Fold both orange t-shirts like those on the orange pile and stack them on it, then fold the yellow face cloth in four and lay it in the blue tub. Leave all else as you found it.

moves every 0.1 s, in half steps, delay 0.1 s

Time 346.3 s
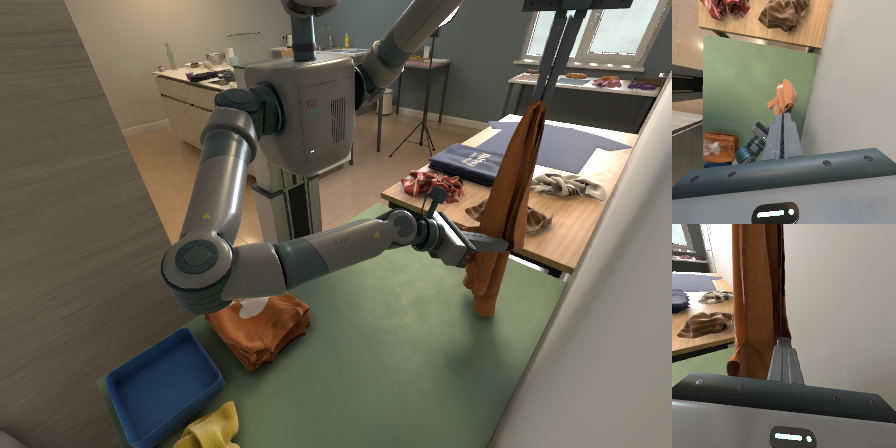C535 R587607381593532518519501402000e446580337 L588534391504599509590500456002e576476470

hold
hold
hold
hold
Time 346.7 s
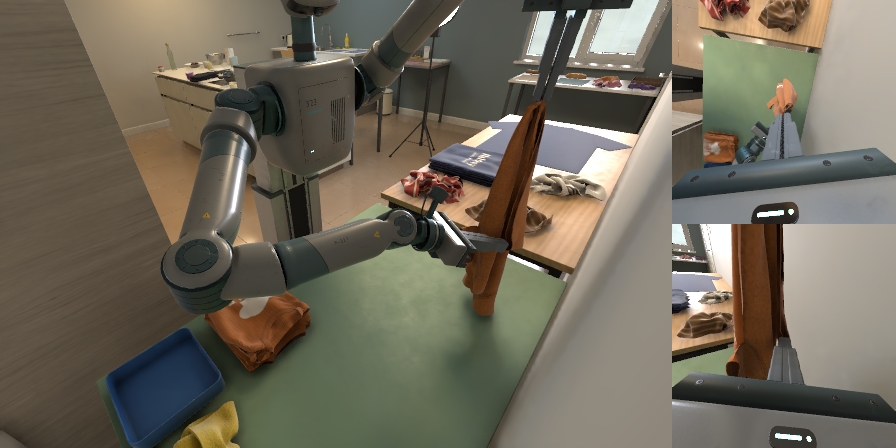C535 R588607381593532518519501402000e446580337 L588534391504599509590500456002e576476470

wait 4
R495496503
R489494501499500498540
R480490502499500498540
R473488501500500500540
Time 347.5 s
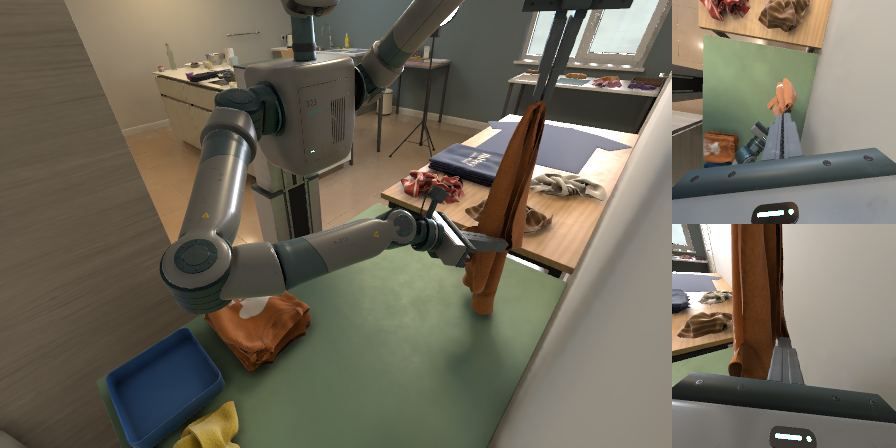C535 R587607381593532518519500402001e446579337 L588534391504599509590500456002e576476470

R470488503
R470488503
R473490506
R480490504
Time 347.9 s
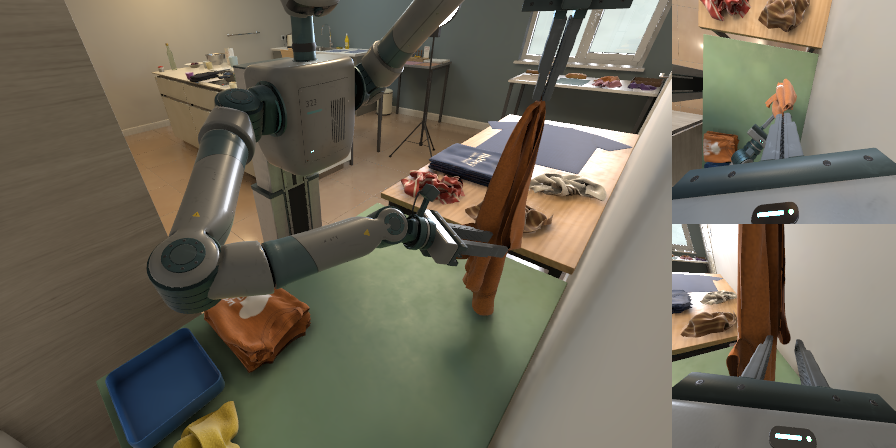C535 R583605380593532518519501402041e441578337 L588534391504599509590500456002e576476470

R486494503
hold
hold
hold
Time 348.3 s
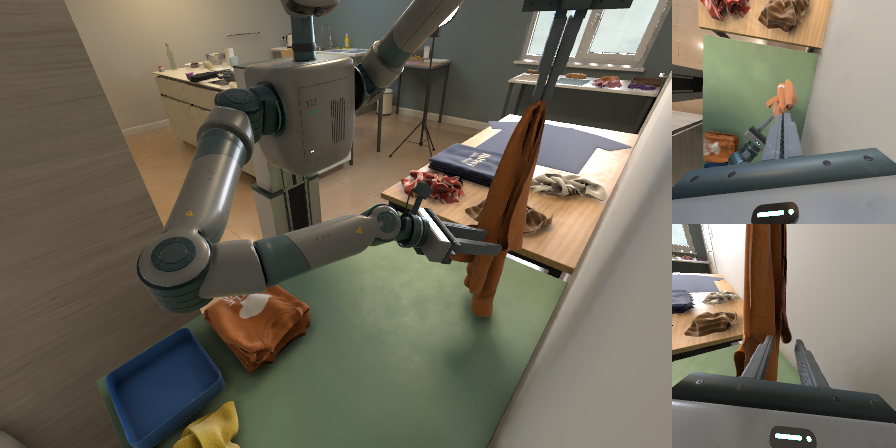C535 R580604381593532518519501402041e439578336 L588534391504599509590500456002e576476470

hold
hold
hold
hold
